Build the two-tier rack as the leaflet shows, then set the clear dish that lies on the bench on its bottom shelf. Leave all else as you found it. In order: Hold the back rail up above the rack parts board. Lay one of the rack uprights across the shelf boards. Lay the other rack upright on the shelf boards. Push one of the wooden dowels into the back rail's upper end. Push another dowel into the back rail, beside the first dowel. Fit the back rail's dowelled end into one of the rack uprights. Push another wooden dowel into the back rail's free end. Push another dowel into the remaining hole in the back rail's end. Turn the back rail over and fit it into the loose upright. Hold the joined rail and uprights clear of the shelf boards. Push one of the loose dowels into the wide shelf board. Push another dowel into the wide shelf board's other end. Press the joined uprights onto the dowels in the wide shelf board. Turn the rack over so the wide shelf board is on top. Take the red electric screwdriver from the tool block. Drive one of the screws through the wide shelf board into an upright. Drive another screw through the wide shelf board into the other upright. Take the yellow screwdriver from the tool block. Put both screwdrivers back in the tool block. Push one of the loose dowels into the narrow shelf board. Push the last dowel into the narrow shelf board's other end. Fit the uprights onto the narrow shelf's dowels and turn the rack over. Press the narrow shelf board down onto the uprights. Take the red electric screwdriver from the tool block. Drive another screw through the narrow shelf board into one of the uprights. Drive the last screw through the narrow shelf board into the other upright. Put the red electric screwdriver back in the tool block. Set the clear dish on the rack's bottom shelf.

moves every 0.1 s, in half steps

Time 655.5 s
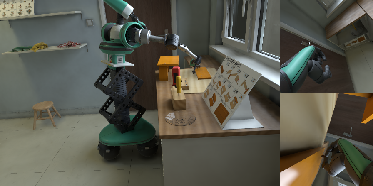C520 R627620726564549560432500573000t518537606i520554609m507545563r490543556l478542551e559546642 L506541828493598516404498473007t517469606i518437608m507457574r490460566l479461559e422546821

R500502500t500499500i499500500
Rt500498500i500502500
Rt500497500i500503500
R500498500t500497500i500503500
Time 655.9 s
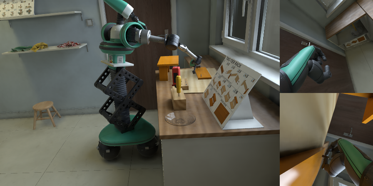C520 R627620726564549560432500573002t517534606i519556609m507545563r490543556l478542551e559546642 L507541828493598516404498473007t517469606i518437608m507457574r490460566l479461559e422546821

R500496500502500499500t500494501i499507499m500499502r500499502l500499501
Rt500496500i499507499m500499505r500498503
Rt500499500m500500506r501497504l501498505
R496496495i499502500m500500506r500499506l501499504
